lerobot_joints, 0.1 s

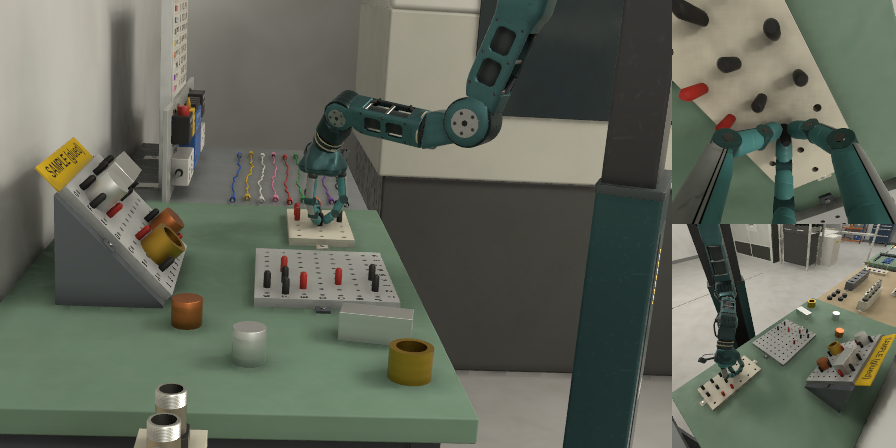R joints 5 11 84 -22 -61 -144, 500 -74 37, 0 0 -100, -81 59 0, 8, tips 0 -11 152, 12 7 152, -10 6 152. Torso joints 811. Base. Camera -238 1686 499, 36 -90 -24, -92 -38 6
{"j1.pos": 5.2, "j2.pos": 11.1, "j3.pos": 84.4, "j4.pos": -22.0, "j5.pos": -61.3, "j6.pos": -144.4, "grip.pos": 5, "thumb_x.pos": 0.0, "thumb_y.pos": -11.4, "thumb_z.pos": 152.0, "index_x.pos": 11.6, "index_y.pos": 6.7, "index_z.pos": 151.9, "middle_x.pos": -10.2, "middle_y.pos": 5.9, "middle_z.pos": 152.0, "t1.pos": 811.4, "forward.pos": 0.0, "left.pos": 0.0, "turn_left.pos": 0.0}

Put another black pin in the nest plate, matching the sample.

{"j1.pos": 5.2, "j2.pos": 11.0, "j3.pos": 84.4, "j4.pos": -22.0, "j5.pos": -61.3, "j6.pos": -144.3, "grip.pos": 5, "thumb_x.pos": 0.0, "thumb_y.pos": 8.6, "thumb_z.pos": 140.0, "index_x.pos": -12.4, "index_y.pos": -7.3, "index_z.pos": 133.9, "middle_x.pos": 13.8, "middle_y.pos": -8.1, "middle_z.pos": 134.0, "t1.pos": 811.4, "forward.pos": 0.1, "left.pos": 0.0, "turn_left.pos": 0.0}
